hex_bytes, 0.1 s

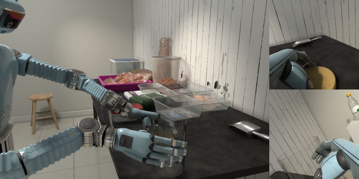R 98 311 610, 72 34 60, 66 -9 -74, 101, tips 16 32 127, 25 150 126, 7 149 127, -11 147 122, -28 141 106. L 91 384 778, 16 87 -46, -97 6 -23, 104, tips 16 -31 126, 25 -151 126, 6 -152 126, -12 -144 122, -27 -142 106. Camera 406, 0 23 97, 100 1 0

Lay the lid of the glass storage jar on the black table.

8007FF80180080080033F8008008008008008008008008008008008008008008007FD8028078008008002CC800800800800800800800800800800800800800800800
